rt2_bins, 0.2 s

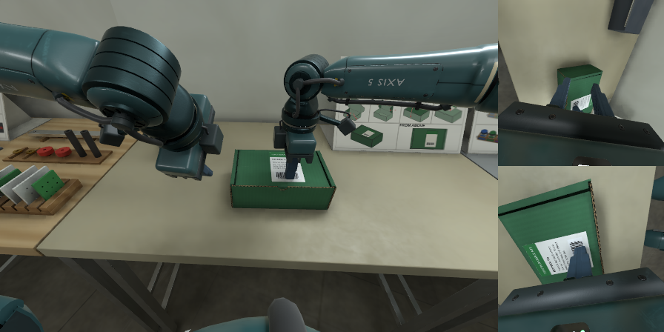R 471 -29 87, 2 0 -100, -99 -12 -2, 0. L 396 132 165, 58 -1 -81, 81 -1 58, 40. Base. Head 9 38. Camera 114 13 382, 78 12 -62, 15 -99 0

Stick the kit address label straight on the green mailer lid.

0 127 126 144 128 127 128 255 128 128 128 128 128 128 162 128 128 128 128 128
